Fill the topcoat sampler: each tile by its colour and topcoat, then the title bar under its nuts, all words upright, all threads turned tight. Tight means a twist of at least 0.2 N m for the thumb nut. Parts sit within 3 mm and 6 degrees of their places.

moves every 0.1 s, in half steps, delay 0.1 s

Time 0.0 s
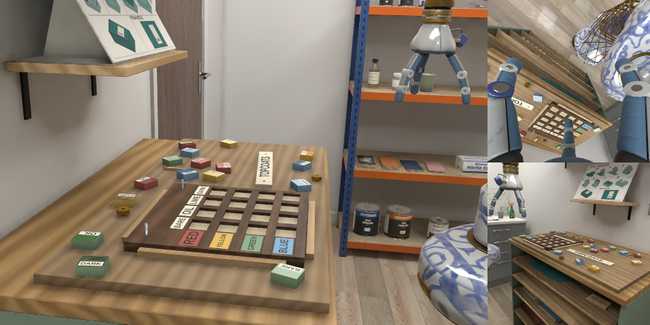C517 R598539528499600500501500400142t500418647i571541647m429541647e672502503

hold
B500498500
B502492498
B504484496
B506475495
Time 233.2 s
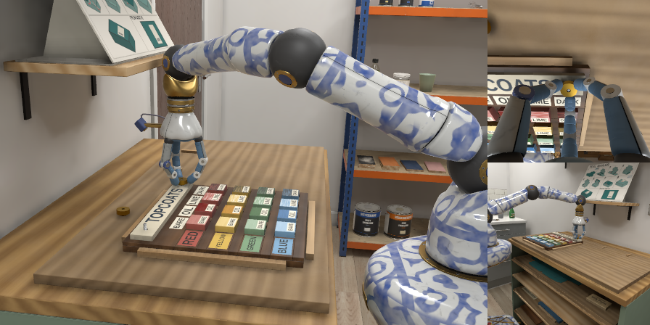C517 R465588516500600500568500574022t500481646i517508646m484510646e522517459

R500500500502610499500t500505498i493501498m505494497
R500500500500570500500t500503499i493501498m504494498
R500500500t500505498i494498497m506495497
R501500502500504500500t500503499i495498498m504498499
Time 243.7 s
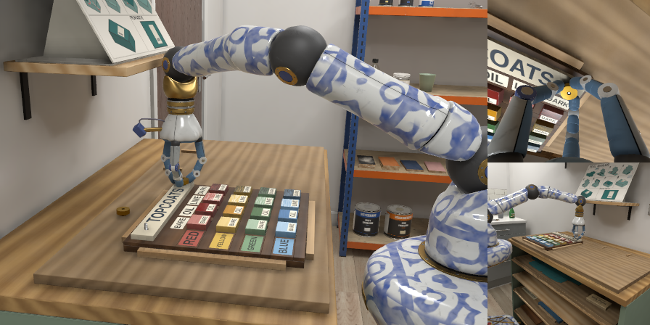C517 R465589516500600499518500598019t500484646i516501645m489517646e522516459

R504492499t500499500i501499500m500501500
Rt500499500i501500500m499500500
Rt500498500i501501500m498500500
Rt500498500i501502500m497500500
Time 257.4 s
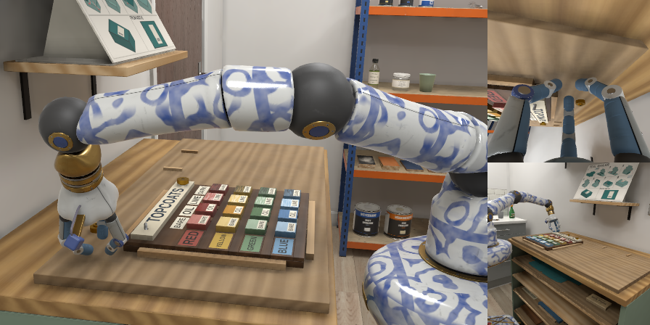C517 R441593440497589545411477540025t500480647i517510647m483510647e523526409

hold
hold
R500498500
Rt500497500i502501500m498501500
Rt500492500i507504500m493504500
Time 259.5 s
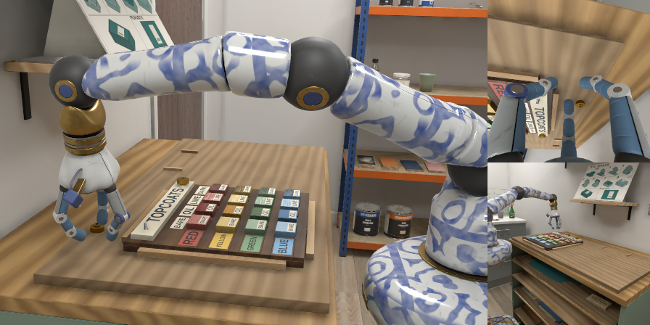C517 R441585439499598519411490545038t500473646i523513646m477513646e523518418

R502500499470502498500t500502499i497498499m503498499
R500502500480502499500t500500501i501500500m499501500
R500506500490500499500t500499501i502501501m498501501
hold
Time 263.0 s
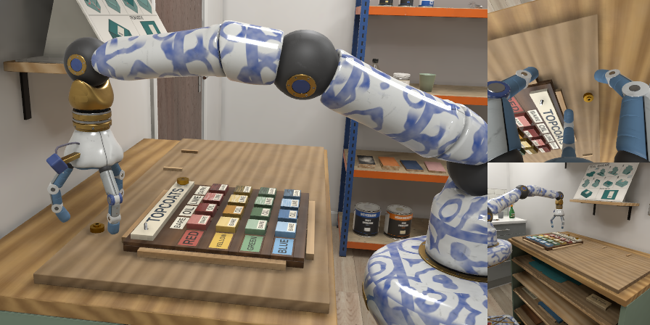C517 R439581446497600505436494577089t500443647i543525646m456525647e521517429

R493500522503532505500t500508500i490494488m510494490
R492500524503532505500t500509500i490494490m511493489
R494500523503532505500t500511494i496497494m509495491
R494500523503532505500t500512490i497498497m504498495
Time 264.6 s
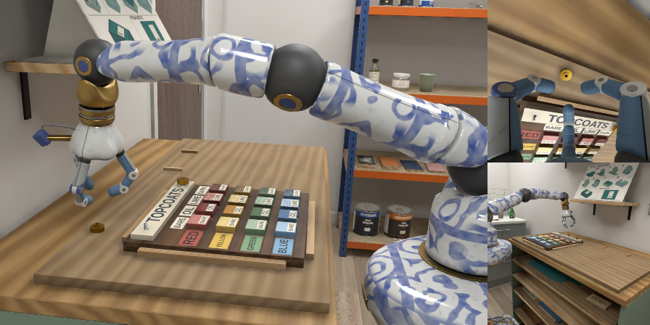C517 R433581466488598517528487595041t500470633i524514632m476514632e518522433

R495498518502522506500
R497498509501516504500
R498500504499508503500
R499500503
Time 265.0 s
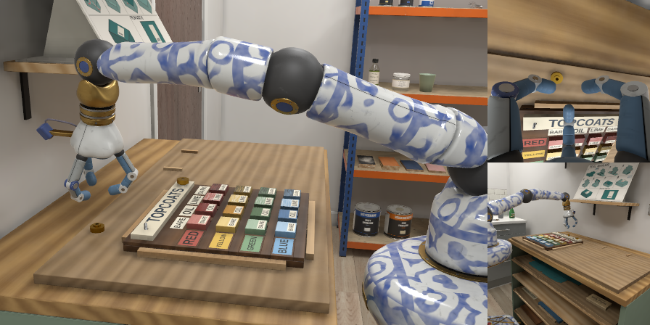C517 R431581470487597520545488588042t500471633i525514633m475514633e517523435

hold
hold
hold
R500502500
R497508499
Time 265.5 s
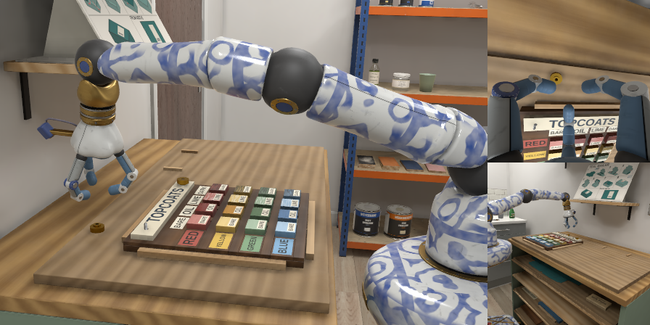C517 R431581471487597519546489588042t500471633i525514633m475514633e517523435

R496518501
R494526502503500501500
R491530501
R493528500
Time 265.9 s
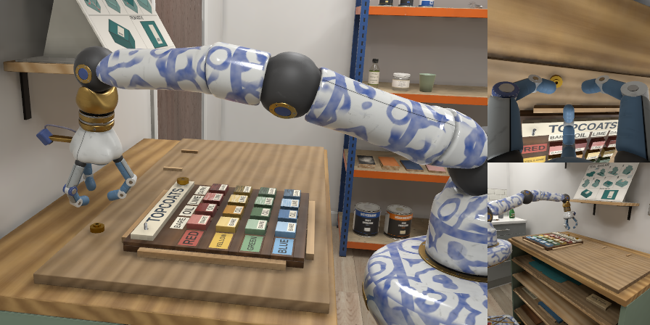C517 R430585471487597520546488588042t500471633i525514633m475514633e517525435

R496520501
R497510499
hold
hold
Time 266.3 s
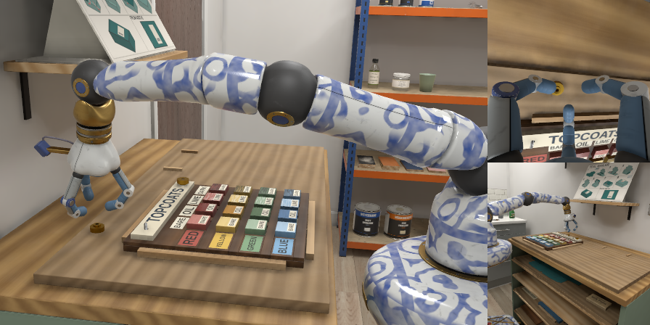C517 R429589471487597521546488588042t500471633i525514633m475514633e516528435

hold
R500502500
R500508500
R500520500
R500528500
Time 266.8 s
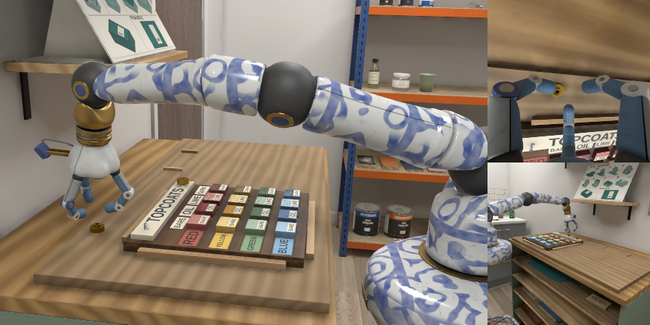C517 R429591471487597521546488588042t500471633i525514633m475514633e516528435

R500532500
R502532499
R502522499
R500512500
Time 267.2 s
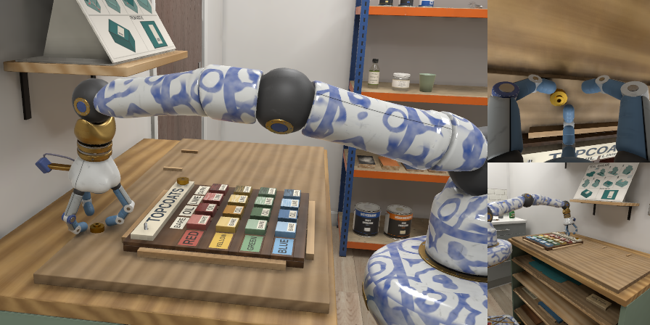C517 R429598470487597521546488588042t500471633i525514633m475514633e515530434

hold
hold
Rt500503500i497499500m502498500
Rt500505500i495497500m504497500
hold
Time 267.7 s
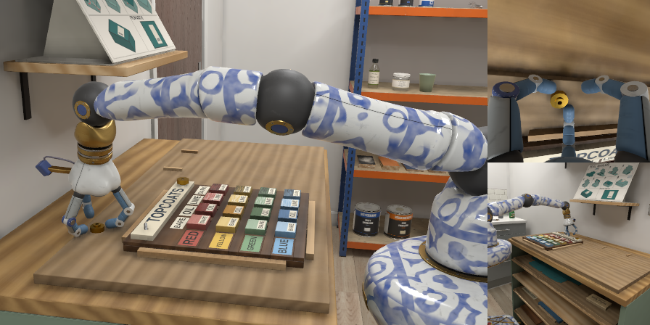C517 R429598470487597520546488588040t500472632i524514633m476514633e515531434

Rt500504500i495497500m504498500
Rt500503500m504498500
hold
Rt500498500m501500499
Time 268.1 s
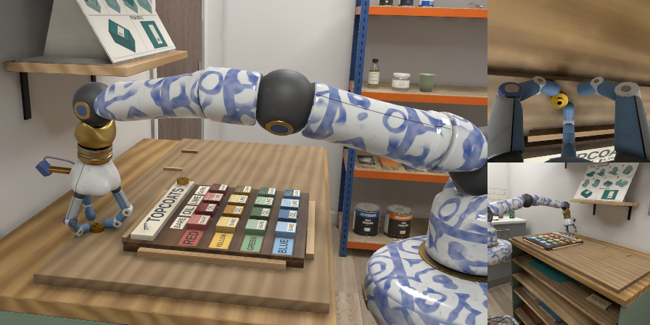C517 R429599470487597521546488588029t500477632i519511633m480511633e515531434

Rt500500499i496498498m503498498
Rt500501499i496498497m503498498
Rt500502499i495497497m504497498
Rt500503500
Rm503498499
Rt500502500i500500501m501499500
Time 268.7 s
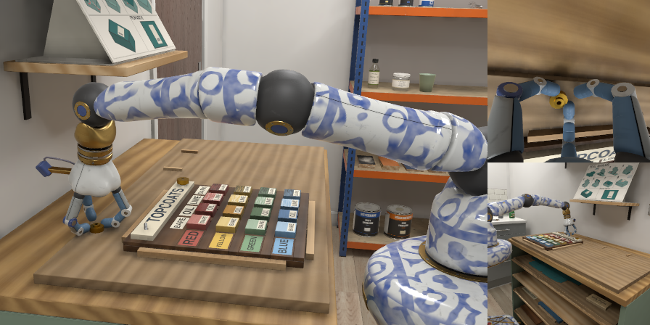C517 R429599471487597521546488588023t500478632i514508630m483510631e515531434

Ri500500501m501498500
R501500494t500502499m502498499
R499502484497500499500i499500500m502497499
R497500463i500500501
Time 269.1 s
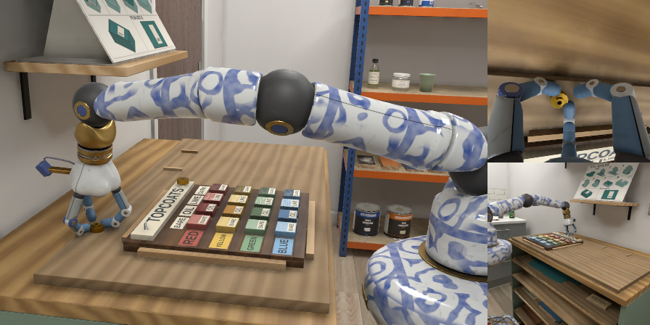C517 R429599470487597521546488588022t500479632i514508631m483511632e515531434

R499500443t500501500m501498500
R501500425499500498500e506504458
R504500418495500496500i501500500m500498500
R510502424492500496500
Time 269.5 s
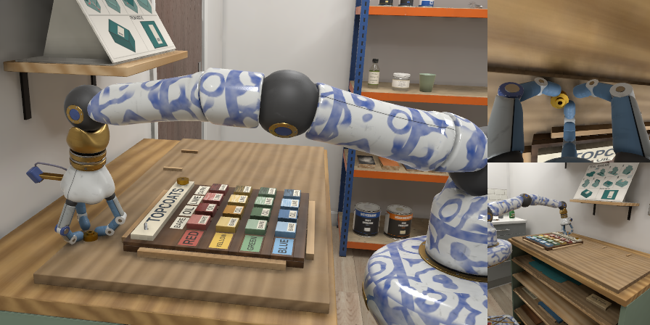C517 R429599459487597519546489588022t500479632i514508632m484511632e516531428

R515502432488500493500i501501500
R520502443487500492500t500500501
R522502454486500490500
R526502466483500489500
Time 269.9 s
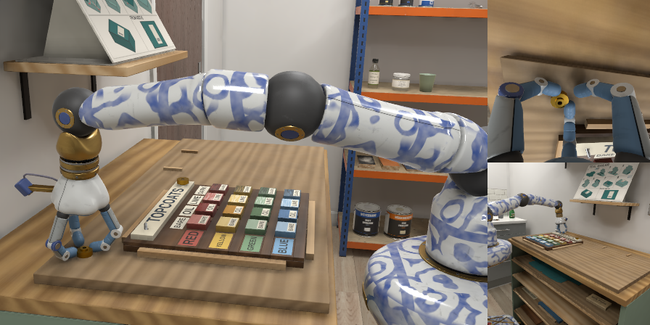C517 R432599444492599512545493589023t500479632i515508632m484511632e517530423

R524502479484500491500
R517502489490500492500
R508500494495500496500
hold
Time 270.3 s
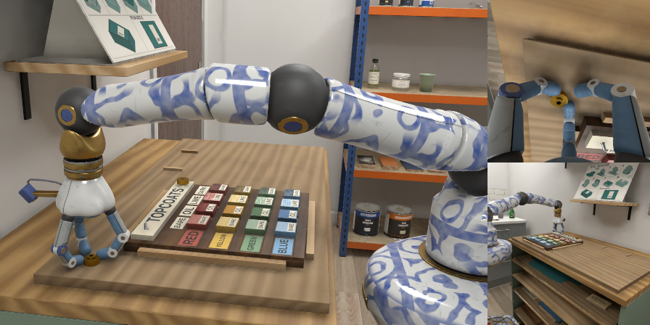C517 R437599438498600502545499589023t500479633i515509632m483511633e518528423

hold
hold
R501500502502500499500
R501498502
R498496501507500503500
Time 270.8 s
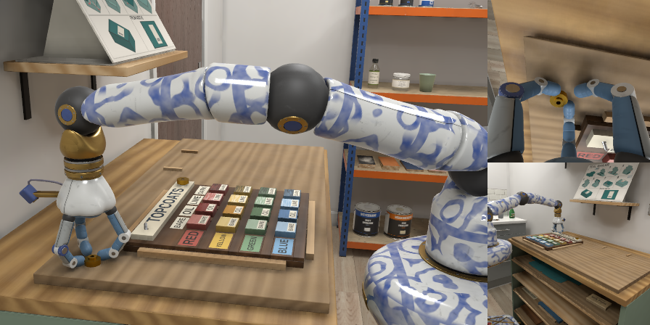C517 R437599438499600501545499589023t500478633i515509632m483510633e518528423

R497492502513500508500
R498490504519500511500t500501499
R498490504524500515500
R495490503528500517500i503501500m499501500
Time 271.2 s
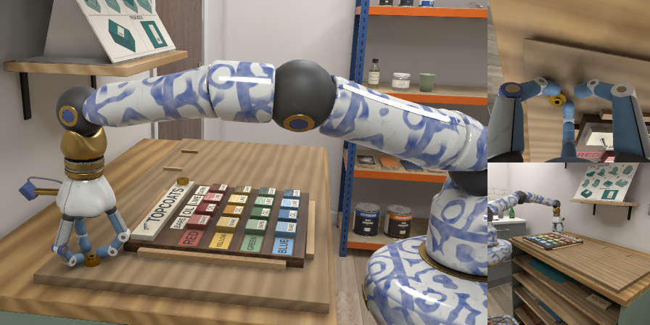C517 R437598439494599510545494589023t500479633i515509632m483509632e520526418

R495490503529500519500i503501501
R495492503532500520500
R495492503532500520500e531516431
R495492503532500520500e531522434
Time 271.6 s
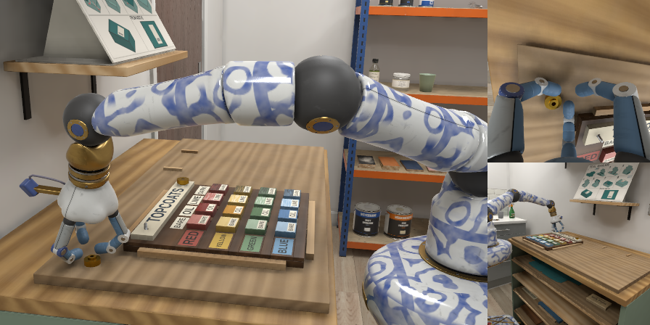C517 R435596440481593530547482586025t500479632i517510632m483510632e526524406

R495492503532500520500
R497494502532500520500
R497496502532500520500
R497496502533500521500
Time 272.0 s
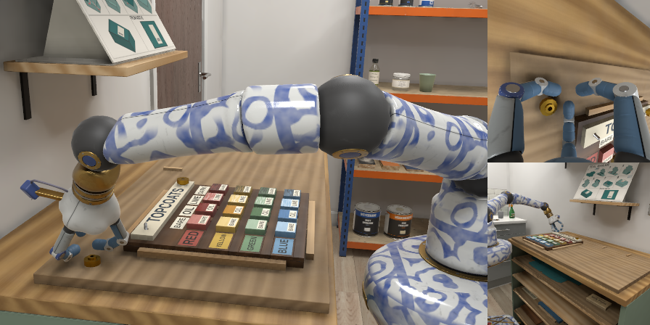C517 R434594441468580550551470581025t500479632i518510633m482510632e532529393

R497496502532500520500
R498496501529500519500
R497498502527500518500
R498500501522500514500
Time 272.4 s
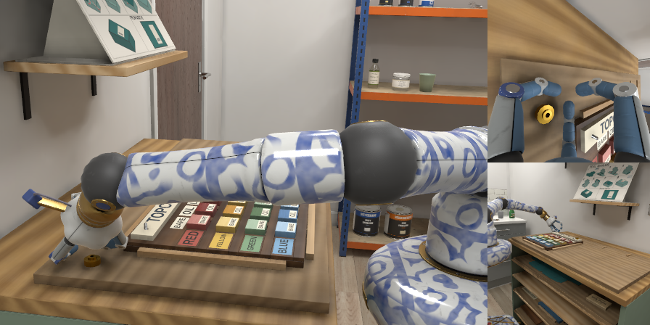C517 R433593442457562566556460573025t500479632i518510633m482510632e537540383

R498500501516500509500
R498500501511500505500
hold
hold
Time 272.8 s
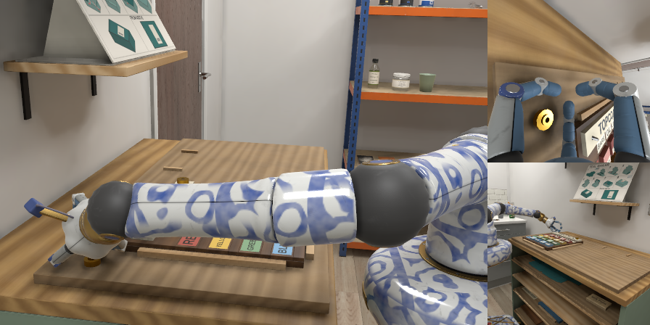C517 R432592442453550573559456568025t500479632i518510633m482510632e540549379

hold
R502498499
R502494499495500496500
R502492499486498490500
R503494498475498483500t500498500i503502500m498501500
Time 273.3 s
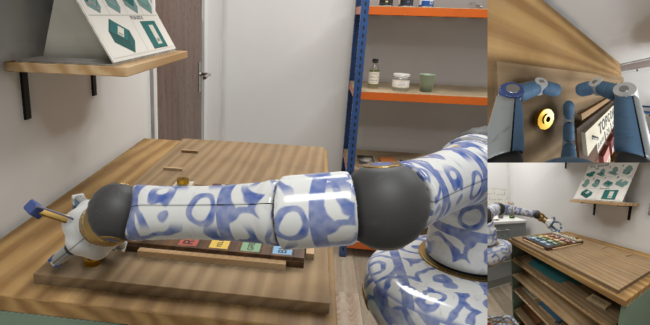C517 R432592442453551573559456568025t500479632i518510633m482510632e540548379

R507494496466498477500t500492500i507505500m493504500
R507494496462498472500m493504500
R506496494460498472500i505503500
R504498492460498472500
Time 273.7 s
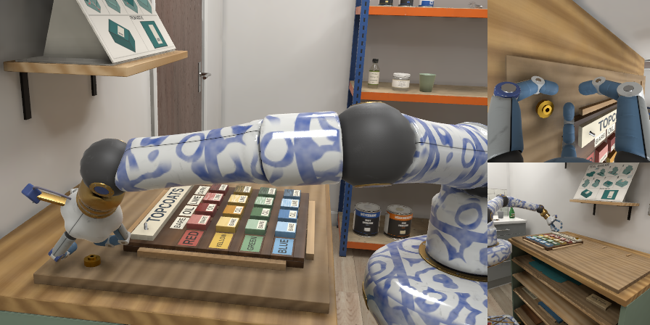C517 R434591441462572559551463578037t500473632i522513633m478513632e535532387

R506498494458498473500
R507500493458496473500
R507500493458496473500
R506502494458496473500
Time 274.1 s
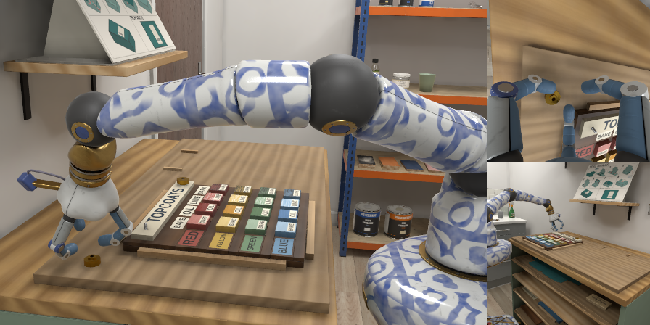C517 R435592439478592533543478587041t500471632i525514633m475514633e528522403

R506504494463498477500
R505506497471498481500
R505506497480500487500
R503506501488500493500
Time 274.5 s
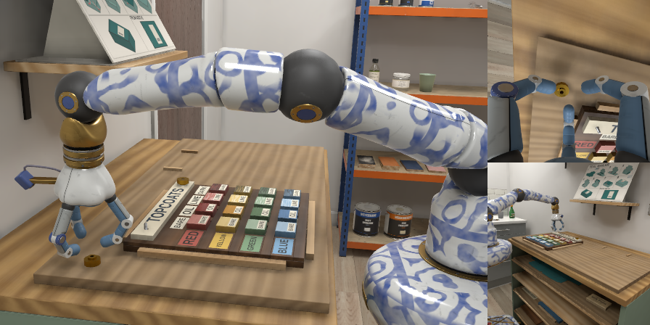C517 R437592436494599508539494592042t500471632i525514633m475514633e521523419

hold
hold
R500502500499500498500
hold
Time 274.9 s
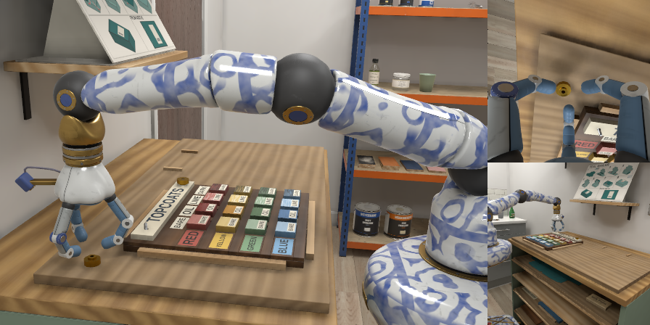C517 R437593436497600503539498592042t500471632i525514633m475514633e519524422

hold
R503500501500508500500
R501500502500518500500
R502506503500532500500
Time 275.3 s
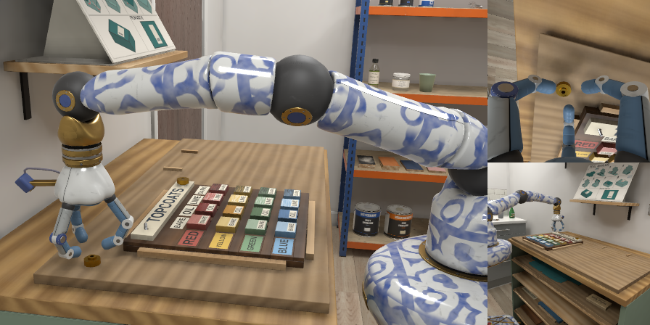C517 R438594436498600503541498591042t500471632i525514633m475514633e519525422

R503514505500542500500
R502522503501534502500
R501526502501518502500
R501520502500506500500
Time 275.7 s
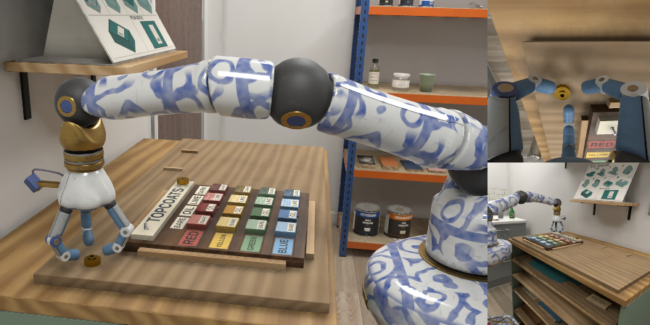C517 R438596437498600503562498578042t500471632i525514633m475514633e519526421

R501512502t500504500i497498500m502499500
Rt500510500i493496500m507496500
Rt500502500i499499499m501499500
Rt500502499i497498498m504498498
